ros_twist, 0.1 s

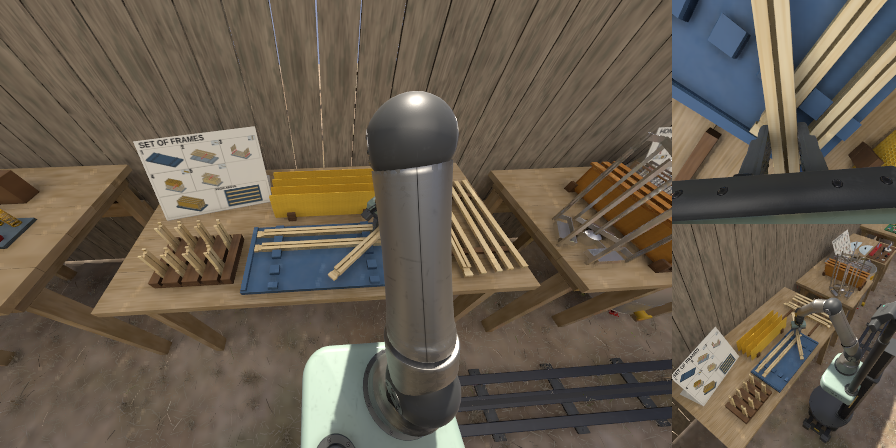R 484 -38 51, 0 0 -100, 74 67 0, 27. Base. Camera 10 145 666, 64 -4 -77, -6 -100 0

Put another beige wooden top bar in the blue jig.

twist: {linear: {x: -0.078, y: 0.212, z: 0.003}, angular: {x: -0.02, y: 0.00, z: -0.75}}
gripper: {position: 0.000}
cmd_vel: {linear: {x: 0.000, y: 0.000}, angular: {z: 0.00}}
